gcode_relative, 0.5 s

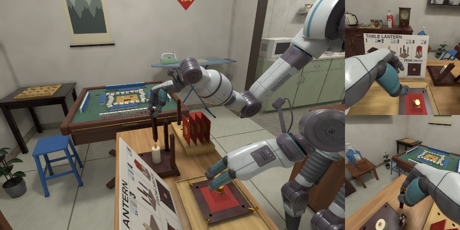R 786 -313 221, 42 20 -88, 41 -91 -1, 3, tips 21 41 153, 24 75 155, 9 55 79. L 663 111 207, 14 -53 -84, -97 -24 -1, 57, tips 22 -20 153, 30 -97 154, 5 -97 154. Camera 888 447 576, -22 -87 -44, -97 26 -3

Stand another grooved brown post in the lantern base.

T1 G91 G1 X52.5 Y35.0 Z-4.1 A0.0 B-0.1 C-19.4 S0.0
T2 G91 G1 X0.0 Y0.0 Z0.0 A0.0 B0.0 C0.0 S57.2
